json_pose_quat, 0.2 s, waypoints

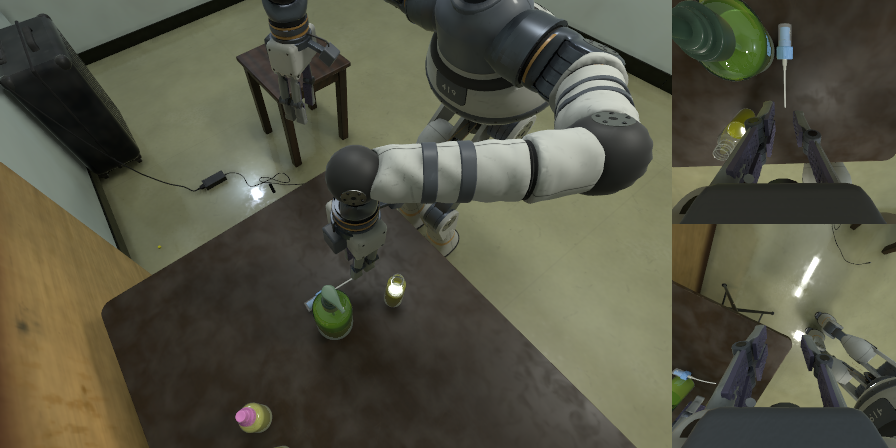R 413 -102 160, 0 0 -100, -89 -46 0, 44. L 515 206 84, 0 0 -100, -4 -100 0, 24. Camera 668 406 632, -26 -44 -86, -81 59 -5
{"right": {"position": [0.413, -0.102, 0.160], "rotation": [0.001, 0.855, -0.519, 0.002], "gripper": 0.044}, "left": {"position": [0.515, 0.206, 0.084], "rotation": [0.002, -1.000, 0.022, 0.001], "gripper": 0.024}}

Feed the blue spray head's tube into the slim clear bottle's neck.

{"right": {"position": [0.413, -0.102, 0.159]}, "left": {"position": [0.521, 0.204, 0.056], "rotation": [0.000, -1.000, 0.022, -0.005]}}
